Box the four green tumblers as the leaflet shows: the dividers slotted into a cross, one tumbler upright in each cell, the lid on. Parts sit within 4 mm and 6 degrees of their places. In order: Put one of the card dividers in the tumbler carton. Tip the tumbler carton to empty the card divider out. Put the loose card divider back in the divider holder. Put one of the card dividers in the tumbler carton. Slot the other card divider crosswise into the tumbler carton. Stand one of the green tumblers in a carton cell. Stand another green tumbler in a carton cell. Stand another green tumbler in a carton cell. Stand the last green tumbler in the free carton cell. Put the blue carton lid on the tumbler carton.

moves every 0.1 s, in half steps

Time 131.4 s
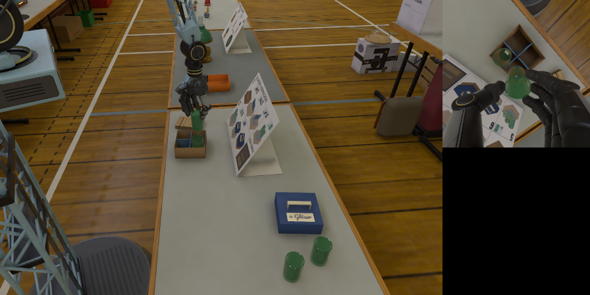C538 R473678539499600501430499571048t500466676i530526677m500538678r470525676e444499518

R504548501
R500566502e520560514
R498572500e517566515
R500566500
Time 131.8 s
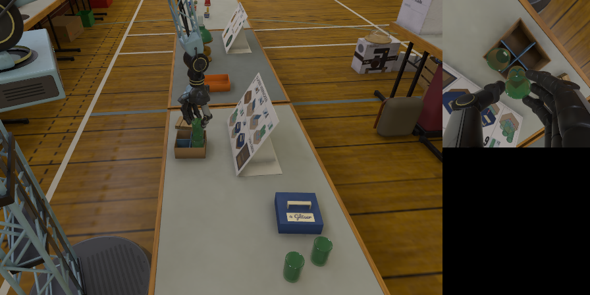C538 R474691539497600501429498571048t500466676i530526677m500538678r470525676e448511521

R500550498
R500534498
R500522500
R500514500
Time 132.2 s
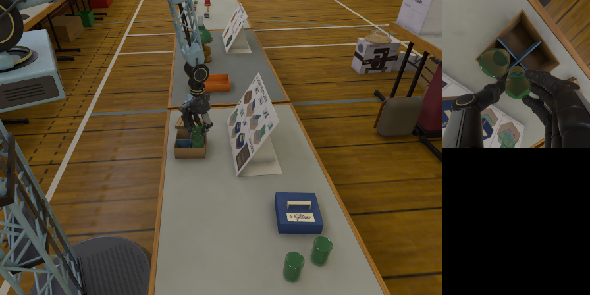C538 R474700539497600501429498571048t500466676i530526677m500538678r470525676e450519521

R500506500
hold
hold
hold
Rt500505499m500492499
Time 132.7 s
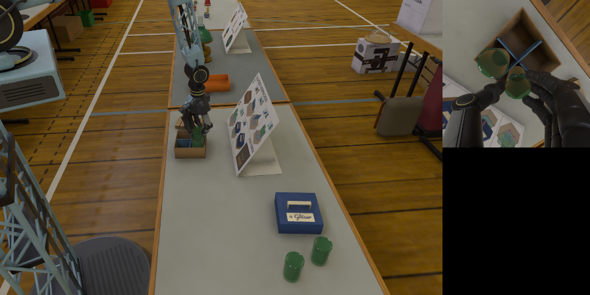C538 R474701539498600501429498571048t500466676i530526677m500538679r470525676e451520521

Rt500499500m500499500
R500496500i500501500m500501500r500501500
Rt500499500
Rt500499500i500502500m500501500r500502500
Rt500499500i500502500r500502500
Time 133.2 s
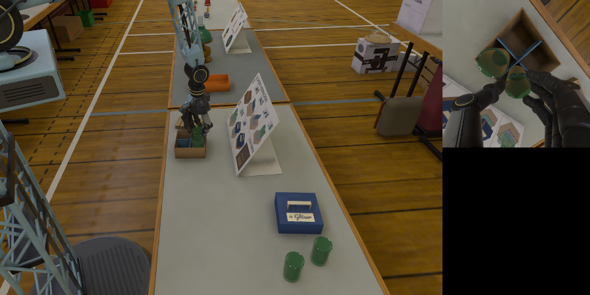C538 R474700539498600501429498571052t500465676i530526677m500540679r470526676e451519521

Rt500495500i500506500m500505500r500506500
Rt500492500i500512501m500508499r500513501
Rt500490500i500514501m500509499r500515501
Ri500511501m500505500
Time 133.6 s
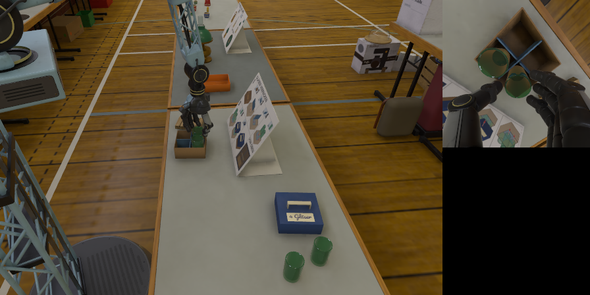C538 R474700539498600501429498571065t500458676i530537678m500546678r470537677e451519521

Ri500507500m500501500r500507501
R500496498t500498500i500503500m500498500
R500484498t500496500i500505500m500502500r500505501
R501468496500502500500t500494500i500507500m500505500r500507500
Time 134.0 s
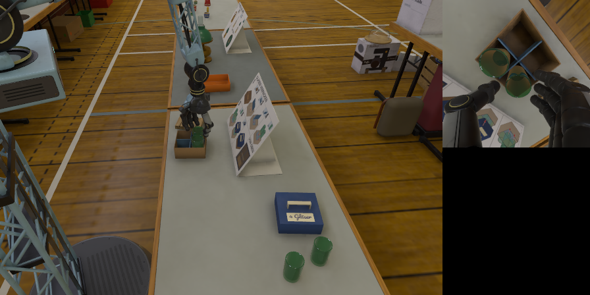C538 R474700539498600501429498571070t500454676i530543678m500547678r470543678e450518521

R507446485500508500500t500494500m500504500
R517432464500514500500m500502500
R532448437500516500500m500499500
R543474412500516500500
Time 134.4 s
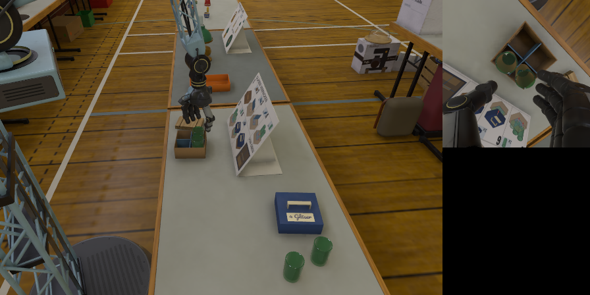C538 R477687532498600501436498577079t500449676i530550678m500551678r470550678e452507514

R549494399500516502500
R550498397500514502500
R548500395498514500500e545498431
R548500397498514500500e542498430
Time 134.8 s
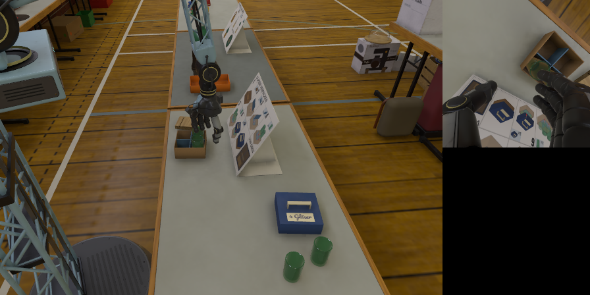C538 R488686510498600501444498583079t500448676i530550678m500550678r470550678e463505498

R549502399500516500500e540500426
R550502397500516500500e539502422
R550500397500514498500e535500421
R549498399500514498500e533502421
